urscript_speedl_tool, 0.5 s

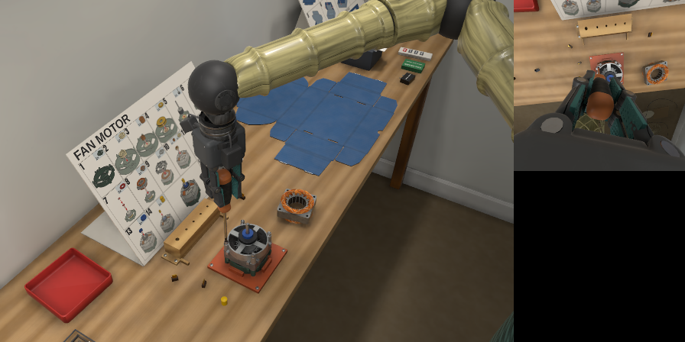R -61 683 694, 2 100 1, 81 -2 59, 27. Camera 921, 0 68 74, 100 0 0

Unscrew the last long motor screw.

speedl(in_tool([-0.001, 0.000, -0.022, -0.01, 0.02, -1.18]), a=5)
rq_move(254)
